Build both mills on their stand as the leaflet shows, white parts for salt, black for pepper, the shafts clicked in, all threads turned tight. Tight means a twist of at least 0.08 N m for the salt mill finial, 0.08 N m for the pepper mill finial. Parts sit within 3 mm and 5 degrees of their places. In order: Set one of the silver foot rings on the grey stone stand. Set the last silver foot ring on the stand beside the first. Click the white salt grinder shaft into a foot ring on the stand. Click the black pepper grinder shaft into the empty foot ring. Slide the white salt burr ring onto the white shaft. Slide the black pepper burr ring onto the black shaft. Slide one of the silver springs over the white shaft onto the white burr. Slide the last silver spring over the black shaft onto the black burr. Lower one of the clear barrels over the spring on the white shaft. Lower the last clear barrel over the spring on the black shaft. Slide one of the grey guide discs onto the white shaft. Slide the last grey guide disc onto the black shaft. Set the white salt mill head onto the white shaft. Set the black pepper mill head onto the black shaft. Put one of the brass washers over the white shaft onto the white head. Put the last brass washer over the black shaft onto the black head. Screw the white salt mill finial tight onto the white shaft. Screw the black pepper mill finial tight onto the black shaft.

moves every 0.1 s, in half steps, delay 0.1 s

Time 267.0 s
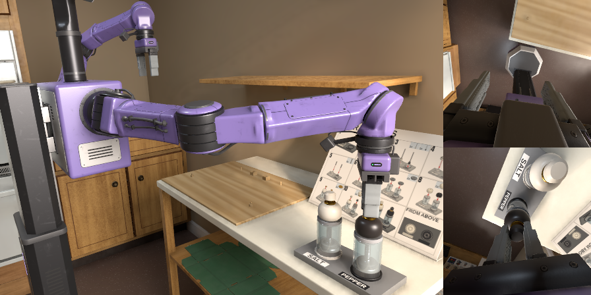C514 R572578406499600500558500581025e488528406 L430507574500600500559500419094e356476604

R500500503500630500500
R499500502500630500500
R499500502500630500500
R499500502500630500500e497502500
R499500502500624500500
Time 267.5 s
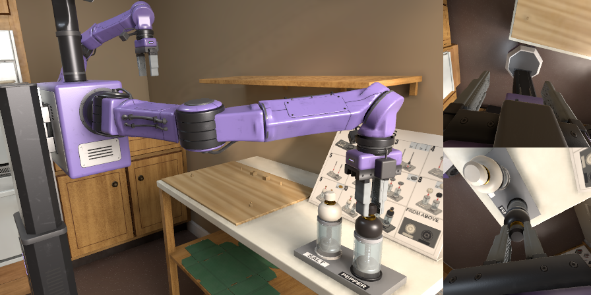C514 R572578406500600500600500502025e488527406 L430507574500600500559500419094e356476604

R499500502500584500500
R499500502500540500500
hold
hold
hold
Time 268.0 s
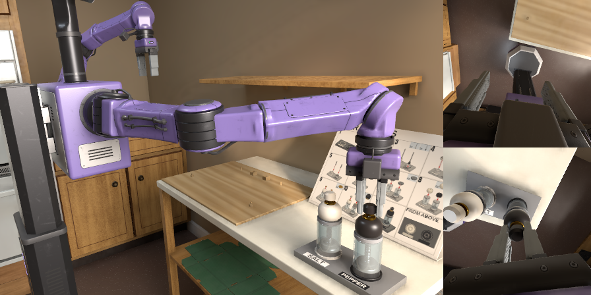C514 R572578406500600500589500455025e488527406 L430507574500600500559500419094e356476604

R499500502500454500510
R499500502500406500500
R500500500500376500500
R500500500500370500500
R500500500500370500500
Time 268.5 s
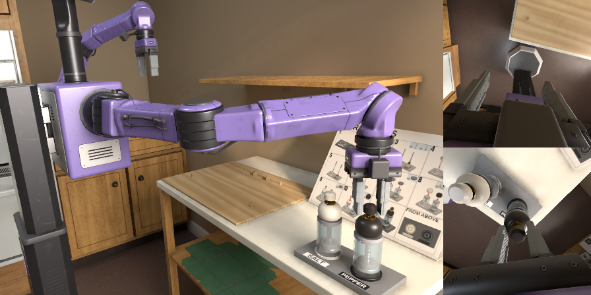C514 R572578407500600500598500520035e488527406 L430507574500600500559500419094e356476604

R498500499500370500500e502508504 Le500498500
R498498499500370500500
R498500499500370500500
R500500500500370500500
R500500500500370500500
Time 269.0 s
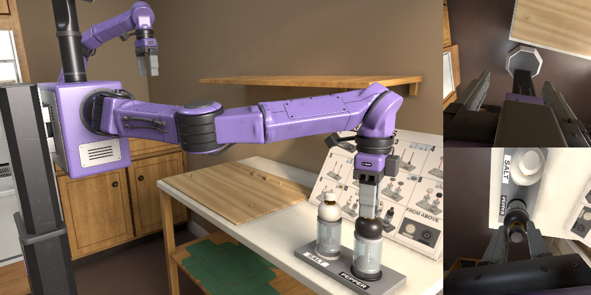C514 R572578407500600500542500591035e488528406 L430507574500600500559500419094e356476604

R500500500500370500500
R500500500500370500500
R500500500500370500500
R500500500498368499500
R500498500498368499500e500506500 Le502500501
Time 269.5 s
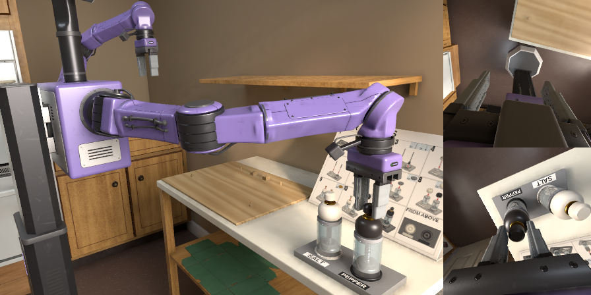C514 R572578407500600500434500575035e488528406 L430507574500600500559500419094e356476604

R500498500500370500500
R500500500500370500500
R500500500500370500500
R500500500500370500500
R500500500500370500500
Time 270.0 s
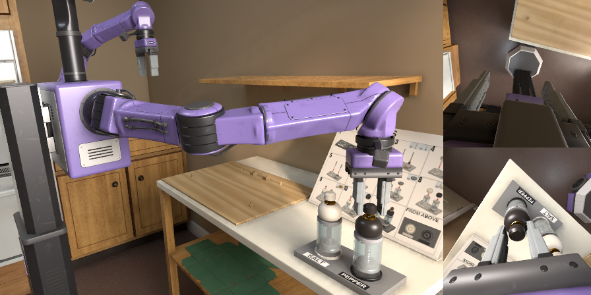C514 R572578407500600500400500491035e488529406 L430507574500600500559500419094e356476604

R500500500501370498500
R499500502501370498500
R500498500501370498500e497506498 Le500500500
R500498500500370500500
R500500500500370500500
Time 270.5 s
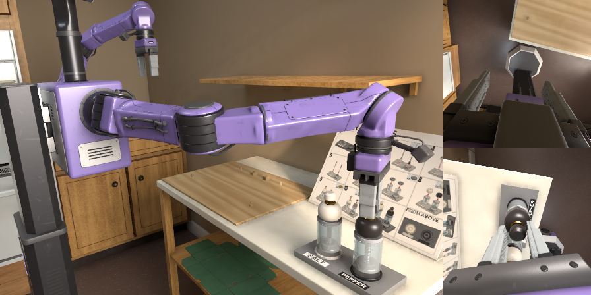C514 R572578407500600500457500410035e488529406 L430507574500600500559500419094e356476604

R500500500500378500500
R500500500501416498500
R500500500501460498500
hold
hold
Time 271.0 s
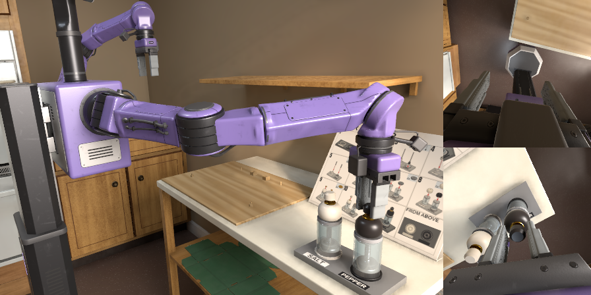C514 R572578407500600501524500403035e488529406 L430507574500600500559500419094e356476604

hold
R500500500500546500484
R498500499499592502500
R498498499499624502500
R499498502499630502500e499502502
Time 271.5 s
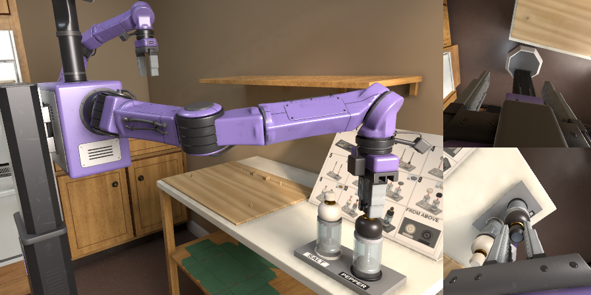C514 R572578406500600500489500401025e488529406 L430507574500600500559500419094e356476604

R499498502500630500500
R499498502500630500500
R499498502500630500500
R499498502499632502500
R499498502499630502500
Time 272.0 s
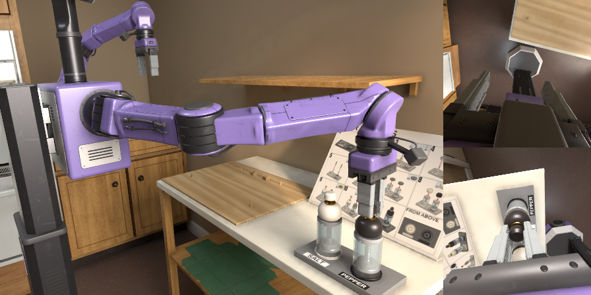C514 R572578406501600500409501459025e488529406 L430507574500600500559500419094e356476604

R499498502499630502500
R499498502500630500500e502504501 Le500498500
R499498502502630501500
R499498502502630501500
R500498503502630501500
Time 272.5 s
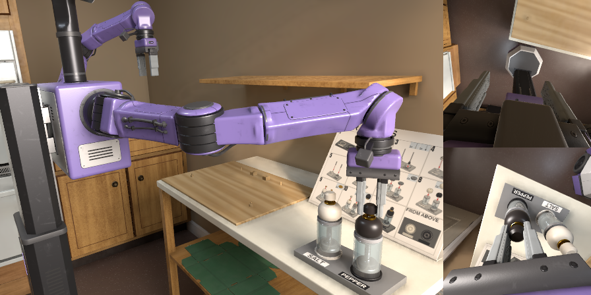C514 R572579406500600500419500558025e488529406 L430507574500600500559500419094e356476604

R500498503500632500500
R500498503500632500500
R500498503502630501500
R500498503502630501500
R500498503500630500500
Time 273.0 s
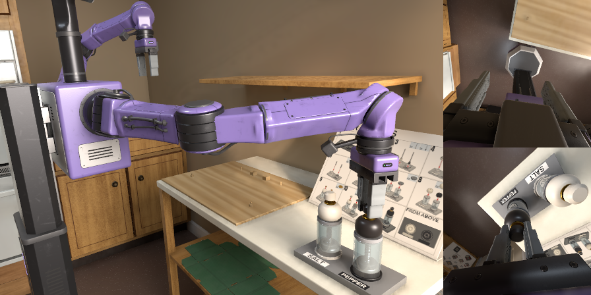C514 R572579406499600500510500600025e488528406 L430507574500600500559500419094e356476604

R499498502501630498500e498504499 Le500498500
R500498500501630498500
R500498500500630500500
R500498500500630500500
R500498500500630500500
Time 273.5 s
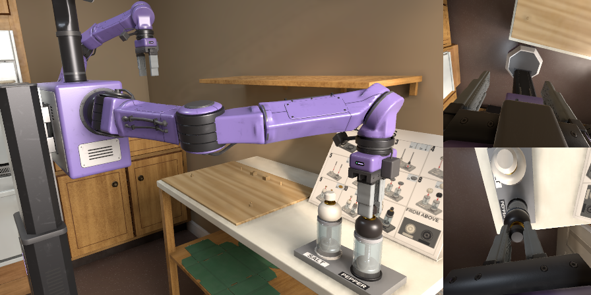C514 R572579407499600500595501532025e488528406 L430507574500600500559500419094e356476604

R500498500500630500500
R500498500500624500500
R499498502500584500500
R499498502500540500500
hold
